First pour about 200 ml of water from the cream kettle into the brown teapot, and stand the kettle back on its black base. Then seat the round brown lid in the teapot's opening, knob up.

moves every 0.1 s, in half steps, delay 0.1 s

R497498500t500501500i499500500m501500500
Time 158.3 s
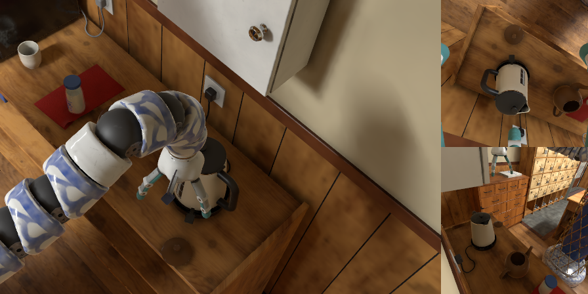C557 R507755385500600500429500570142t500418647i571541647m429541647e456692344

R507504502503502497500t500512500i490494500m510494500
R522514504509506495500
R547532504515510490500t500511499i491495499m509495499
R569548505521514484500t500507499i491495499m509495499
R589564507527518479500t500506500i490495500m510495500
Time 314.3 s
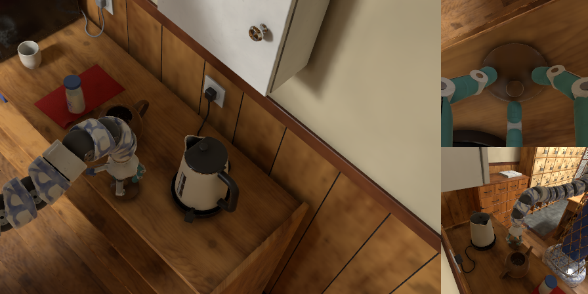C557 R468855441500600500511500599045t500470647i526515646m473515647e424782391

hold
hold
hold
hold
hold
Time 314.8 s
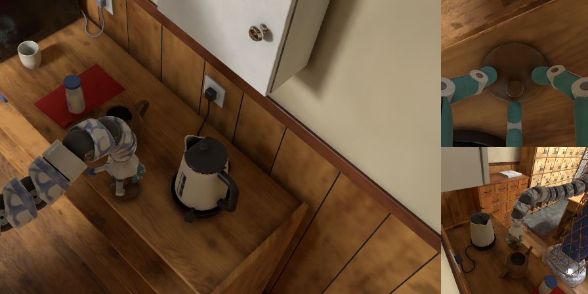C557 R468855441500600500511500599045t500470647i526515646m473515647e424782391

hold
hold
hold
hold
hold
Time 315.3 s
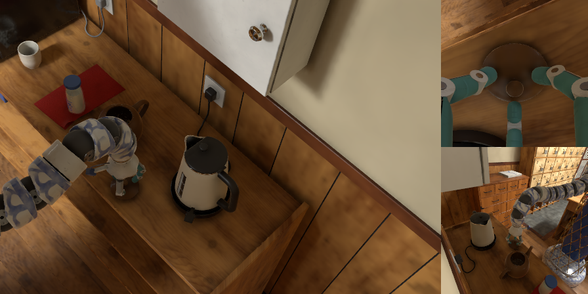C557 R468855441500600500511500599045t500470647i526515646m473515647e424782391

hold
hold
hold
hold
hold
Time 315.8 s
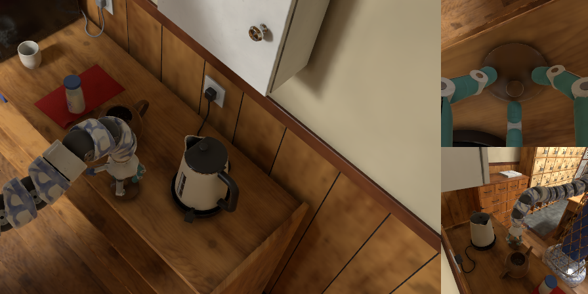C557 R468855441500600500511500599045t500470647i526515646m473515647e424782391

hold
hold
hold
hold
hold
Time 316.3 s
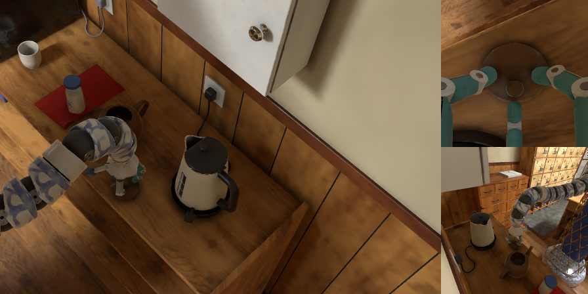C557 R468855441500600500511500599045t500470647i526515646m473515647e424782391

hold
R497480500t500496500i504502501m497502500
R497460500
R500430497501500501500i504502500m497502500
R503410492504496504500i502501500
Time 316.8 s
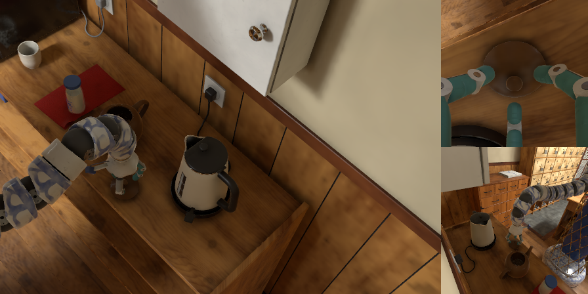C557 R468850441500600500511500599052t500466647i529517647m471517647e425779390

R511400482511492509500
R517402474519486515500
R522418467526482520500
R525432462530478522500
R528448459533476519500
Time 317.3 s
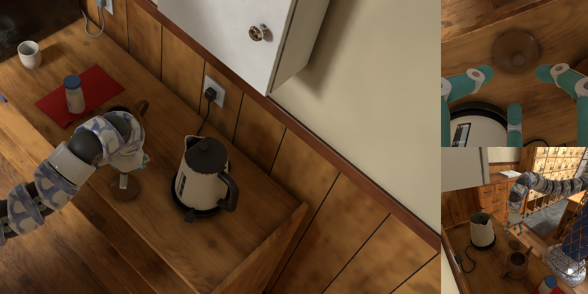C557 R471832436490599512502488599053t500466647i530517647m470517647e434769380

R528458459534476518500
R528466459539478514500e546506419
R528470462541478509500e540516416
R526474460542480505500
R526476460542480502500
